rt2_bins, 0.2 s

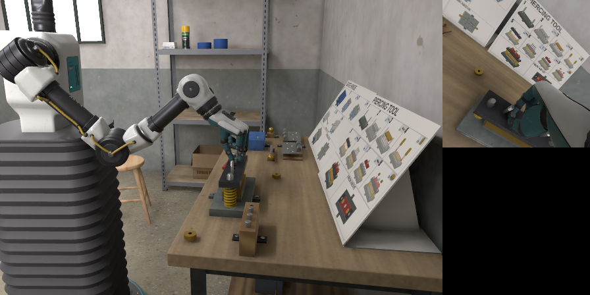R 596 -205 110, 4 -1 -100, 99 -16 4, 1, tips 15 35 124, 16 59 126, 7 44 68, -10 42 60, -21 40 55. Base. Camera 572 -1125 411, -2 96 -28, 100 2 -1

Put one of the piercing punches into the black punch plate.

0 128 128 127 128 128 128 254 128 128 128 128 128 128 128 128 128 128 128 128 128 128 128 128 128 128
